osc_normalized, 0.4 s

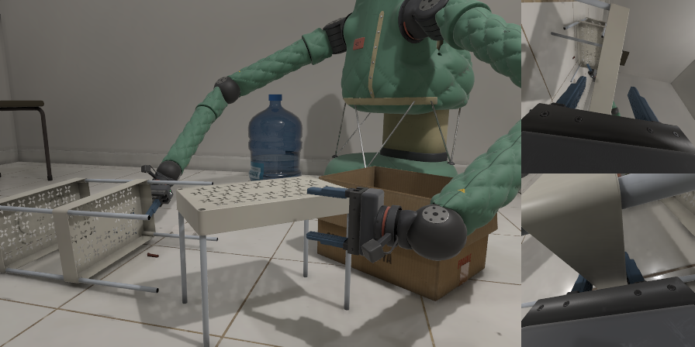R 980 -124 103, 63 59 -50, 67 -74 -4, 46. L 798 545 253, 49 -87 -1, 0 -1 100, 76. Camera 1219 1093 461, -48 -86 -19, -87 49 -1

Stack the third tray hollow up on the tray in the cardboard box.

[-0.022, 0.021, -0.093, -0.068, -0.053, -0.002, 0.35, -0.004, -0.009, -0.018, 0.000, 0.000, 0.000, -0.38]
